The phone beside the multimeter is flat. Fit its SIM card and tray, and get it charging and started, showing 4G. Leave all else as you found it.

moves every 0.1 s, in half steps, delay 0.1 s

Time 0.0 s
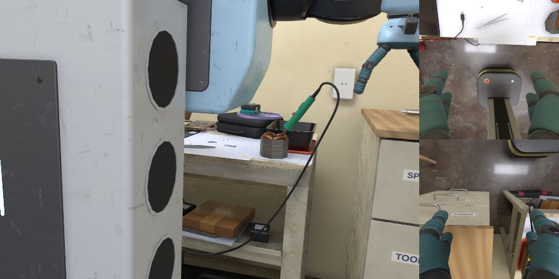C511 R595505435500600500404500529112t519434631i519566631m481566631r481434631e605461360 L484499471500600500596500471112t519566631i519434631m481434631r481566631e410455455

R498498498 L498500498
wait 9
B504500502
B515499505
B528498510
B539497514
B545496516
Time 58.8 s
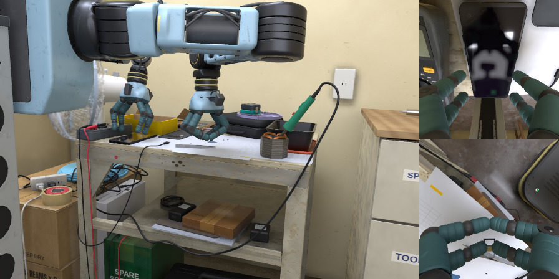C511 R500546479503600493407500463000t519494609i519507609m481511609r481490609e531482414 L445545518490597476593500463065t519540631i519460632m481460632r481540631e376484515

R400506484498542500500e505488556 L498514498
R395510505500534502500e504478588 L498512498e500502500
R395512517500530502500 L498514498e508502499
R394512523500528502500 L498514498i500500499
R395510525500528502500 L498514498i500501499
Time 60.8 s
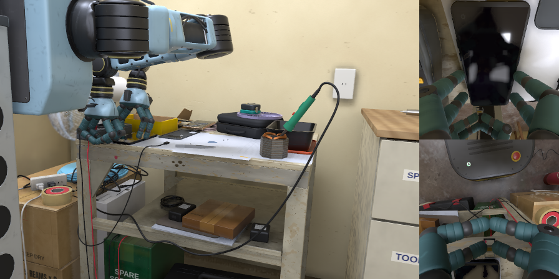C511 R430553493497600493407500538000t519494608i519507609m481511609r481490609e503480478 L445548518493597476593498463067t519542631i519458631m481460632r481540631e375485515

hold
Lt501498501
Li500506500
Lt501497501
R500502500
Li500507500
hold
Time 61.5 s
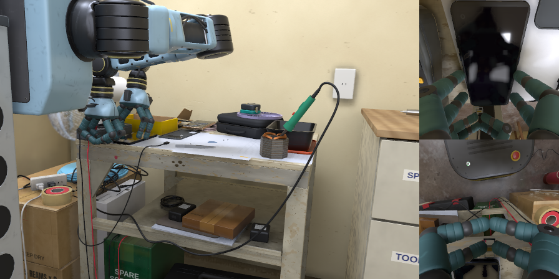C511 R430553493497600493407500538000t519494608i519507609m481511609r481490609e503480478 L445548518493597476593498463067t519542631i519459631m481460632r481540631e375485515

Lt501496501
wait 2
Lt500496501i500508500
hold
Lt500495501
R502500502 Lt500494500m500506500r500494500
R502500502500498500500 Lt500493499i500510499m500509499r500490499
R505500503
R505502503500496500500 Li500510500
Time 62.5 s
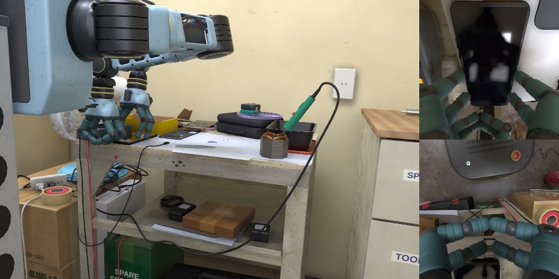C511 R430554493497600493407500537000t519494608i519507609m481511609r481490609e503480478 L445548518492597476593498463067t518542631i519458631m481465631r481534631e375485515

R505502503 Lr500498500
R503502504
R503500504500498500500
Lt500495501i500508500m500499500r500501500
Lt500497501i500506500m500497500r500503500
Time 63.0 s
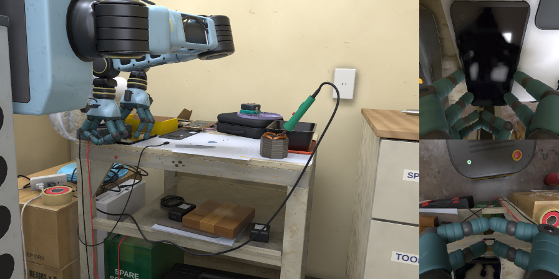C511 R431554494497600493407500536000t519494608i519507609m481511609r481490609e503480477 L445548518492597476593499463067t518542630i519458631m481468631r481531630e375486514

Lm500495501r500504501
Lt501497501i499504501r500505501
Lt501497500i499503500m500496500
Lt500498501m500497500r500503500
Li499502501m500497500r500503500
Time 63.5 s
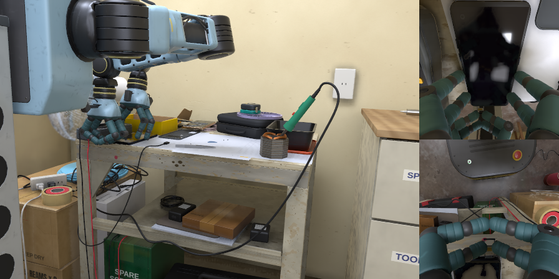C511 R431554494497600493406500535000t519494608i519507609m481511609r481490609e504480477 L445548518492597477593499463069t519543631i519458631m481463631r481536631e376485514

R498500500 Li499502501
R498500502 Lt500496500i499504501m500501500r500499500
Lt500492499i499509500m500506499r500494499
R501500504 Lt500489500i499513500m500511499r500489499
R501500506 Li499515500m500511499r500489499
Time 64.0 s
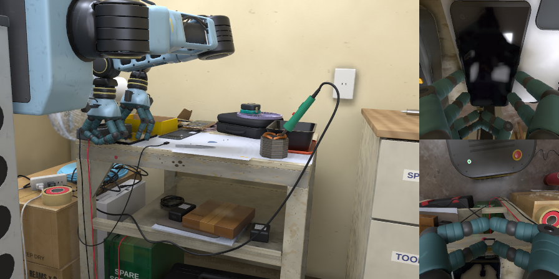C511 R431554495497600493406500535000t519494608i519507609m481511609r481490609e503480477 L445548518491597477593500463069t518543631i519458630m481464631r481535631e376485514

R503500508 Li499514500m500506499r500494499
R503500508 Lt501492500i499510500m500499500r500501500
R503500508 Lt501494500i499508500m500495500r500505500
R503500508 Lt500495500i499506500m500493501r500507501
R502500510 Lt500496501i499505501m500493501r500507501
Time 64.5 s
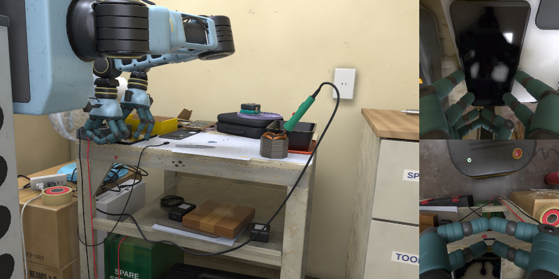C511 R432554496497600493406500535000t519494608i519507609m481511609r481490609e504481477 L445548518491597477593500463069t519543631i519458630m481469630r481530630e376485514

R502500510 Li499504501
R501500508 Lt500497500i499503500m500496500r500504500
R501500506 Li499503501m500497500r500503500
Li499502501
R500500502 Li499502501m500498500r500502500
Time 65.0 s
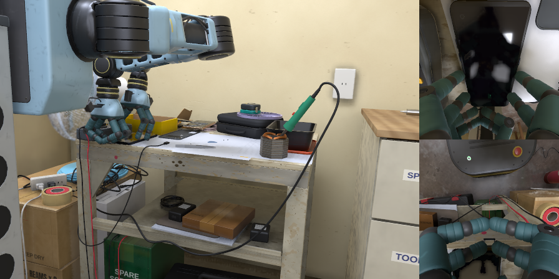C511 R432554498497600493406500535000t519494608i519507609m481511609r481490609e504481477 L445549518491597477593500463069t518544631i519458630m481462631r481537631e376485514

R500500500 Li499502501
Li499503501
Lt500496501i499504501m500501500r500499500
Lt500495501i499506501m500503500r500497500
Rt500501500i500499499r500502498 Lt500494501i499507501m500505500r500495500
Rt500495501i500504500m500500499r500500499 Lt500492500i499510500m500507500r500493500
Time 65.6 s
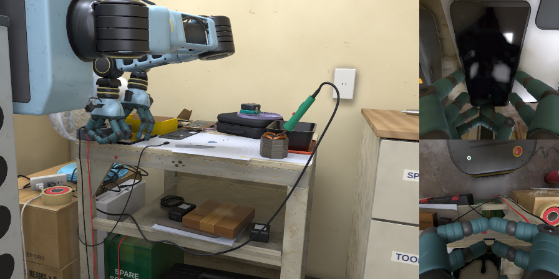C511 R433554498497600493406500535000t519494608i519507609m481511609r481490609e504481477 L445548518491597477593500463069t518544631i519458631m481462631r481537631e376485514

Rt500490501i500509501m500502500r500497500 Li499510500
Rt500490501i500509501m500503500r500496500 Lt500493500i499508500m500502500r500498500
Rm500503500 Lt500495500i499506500m500498500r500502500
Rt500498500i500503500 Lt500496500i499505500m500496500r500504500
Ri500500499 Li499504500m500495500r500505500
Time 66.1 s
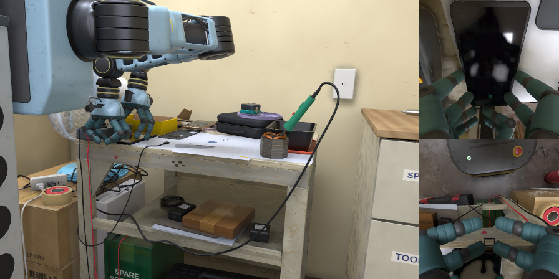C511 R433554498497600493406500535015t519484609i519515610m481513609r481487609e504481477 L445548518491597477593500463069t518543631i519458631m481467631r481532631e376485514

Rt500501500 Lt500497500i499503501m500496500
R497500496 Li499503501m500497500r500503500
R496500490t500501500i500499500 Li499503501m500498500
R494500485 Li499502501m500498500r500502500
R493500481t500501500 Li499502501
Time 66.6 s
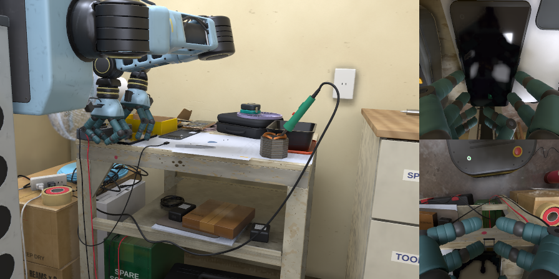C511 R432554498497600493406500535015t519485609i519516609m481514609r481486609e504481477 L445549518491597477593500463069t518544631i519458630m481462631r481536631e376485514

R491502481t500501500i500499500e496498503 Li499502501
R491506483e495498505 Li499503501
R492506487 Lt500496501i499505501m500502500r500498500
Lt500495501i499506501m500503500r500497500
Lt501494501i499507501m500505500r500496500
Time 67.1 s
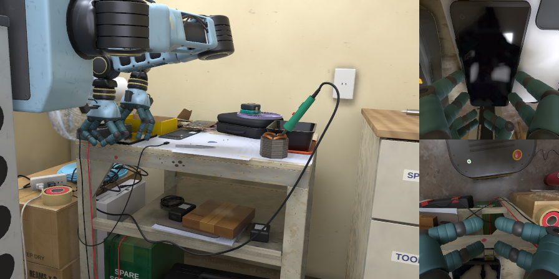C511 R431555494497600493406500535013t519486609i519514609m481514609r481486609e503480478 L445548518491597477593500463069t518544631i519458631m481461631r481537631e376485514

Lt501492500i499509500m500506500r500494500
Li499509500m500504500r500496500
Lt500494500i499507500m500501500r500499500
Rt500505500i500495500m500495500r500505500 Lt500496500i499505500m500497500r500503500
L496512501i499504500m500496500r500504500
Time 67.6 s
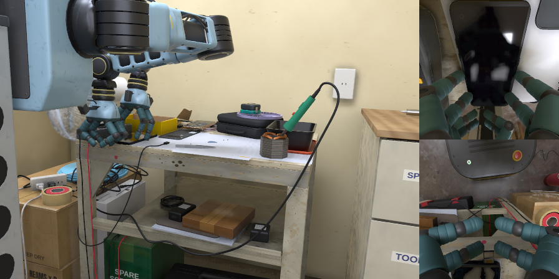C511 R431555494497600493406500535012t519486609i519514609m481514609r481486609e503480478 L445548518491597477593500462069t519543631i519458631m481467631r481532631e376485514

Rt500505500i500495500m500495500r500505500 L496514501t500497500i499503501m500495500r500504500
Rt500505500i500495500m500495500r500505500 L496516501i499503501r500503500
Rt500505500i500495500m500495500r500505500 L498518498r500503500
R501502506t500504500i500495500m500495500r500505500 Lm500498500
R504500510t500504497i500495496m500495496r500506496 Li500502501
